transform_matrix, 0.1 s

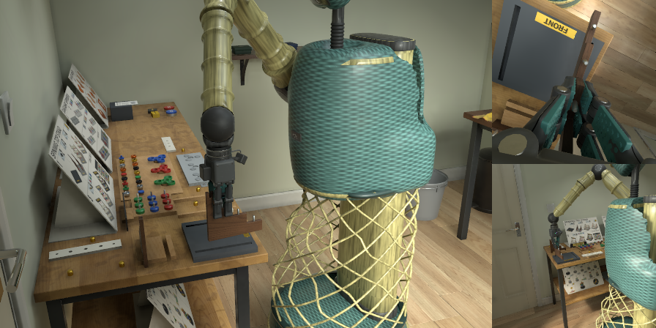R 585 263 129, 1 0 -100, 5 100 0, 9. Base. Camera 1031 1366 711, -40 -84 -36, -90 44 -3
matrix: -0.999 0.045 0.010 0.585 0.045 0.999 0.001 0.263 -0.010 0.002 -1.000 0.129; gripper: 0.009
base: 0.000 0.000 0.000

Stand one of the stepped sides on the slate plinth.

matrix: -0.989 0.149 0.001 0.575 0.149 0.989 0.002 0.267 -0.001 0.002 -1.000 0.126; gripper: 0.000
